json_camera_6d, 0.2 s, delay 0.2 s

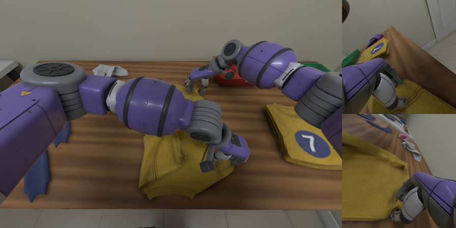R 113 -104 616, -1 61 79, -95 -25 18, 32, tips 15 23 124, 21 70 125, 4 70 125, -13 70 122. L 172 148 418, 0 62 78, -100 0 0, 33, tips 15 -23 125, 21 -71 125, 4 -71 125, -12 -71 121. Base. Head 0 52. Camera 435, 0 -62 -78
{"right": {"position": [0.113, -0.104, 0.616], "rotation": [-0.307, 0.751, -0.584, -0.952, -0.252, 0.177], "gripper": 0.032, "thumb": [0.015, 0.023, 0.124], "index": [0.021, 0.070, 0.125], "middle": [0.004, 0.070, 0.125], "ring": [-0.013, 0.070, 0.122]}, "left": {"position": [0.172, 0.148, 0.418], "rotation": [0.001, 0.783, -0.622, -1.000, 0.003, 0.002], "gripper": 0.033, "thumb": [0.015, -0.023, 0.125], "index": [0.021, -0.071, 0.125], "middle": [0.004, -0.071, 0.125], "ring": [-0.012, -0.071, 0.121]}, "base": [0.000, 0.000, 0.000], "head": [0.000, 0.902]}

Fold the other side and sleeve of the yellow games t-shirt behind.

{"right": {"position": [0.108, -0.102, 0.619], "rotation": [-0.304, 0.748, -0.589, -0.953, -0.241, 0.185], "gripper": 0.000, "thumb": [0.020, 0.069, 0.104], "index": [0.020, 0.043, 0.116], "middle": [0.004, 0.056, 0.121], "ring": [-0.013, 0.063, 0.122]}, "left": {"position": [0.166, 0.149, 0.420], "rotation": [0.000, 0.781, -0.624, -1.000, -0.001, -0.001], "gripper": 0.000, "thumb": [0.021, -0.068, 0.105], "index": [0.020, -0.042, 0.116], "middle": [0.004, -0.055, 0.121], "ring": [-0.012, -0.062, 0.122]}, "base": [0.000, 0.000, 0.000], "head": [-0.002, 0.902]}
